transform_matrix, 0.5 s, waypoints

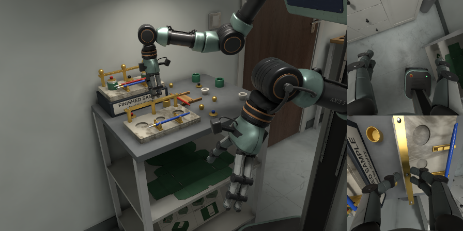R 523 -345 113, -1 2 -100, -30 95 2, 19, tips 0 -19 145, 12 18 146, -12 17 146. L 432 241 141, 42 0 -91, 0 -100 0, 126, tips 0 75 145, 12 -74 147, -12 -74 147. Base. Camera 584 670 534, -12 -88 -46, -98 16 -6
right matrix: -0.955 -0.297 -0.007 0.523 -0.297 0.955 0.024 -0.345 0.000 0.025 -1.000 0.113; gripper: 0.019; thumb: 0.000 -0.019 0.145; index: 0.012 0.018 0.146; middle: -0.012 0.017 0.146
left matrix: 0.908 -0.001 0.419 0.432 0.001 -1.000 -0.003 0.241 0.419 0.003 -0.908 0.141; gripper: 0.126; thumb: 0.000 0.075 0.145; index: 0.012 -0.074 0.147; middle: -0.012 -0.074 0.147
base: 0.000 0.000 0.000

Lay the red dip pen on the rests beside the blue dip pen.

right matrix: -0.934 0.358 0.009 0.471 0.358 0.934 0.010 -0.411 -0.005 0.012 -1.000 0.109; thumb: 0.000 -0.019 0.146; index: 0.012 0.018 0.147; middle: -0.012 0.018 0.147
left matrix: 0.908 -0.001 0.420 0.431 0.000 -1.000 -0.003 0.240 0.420 0.003 -0.908 0.142
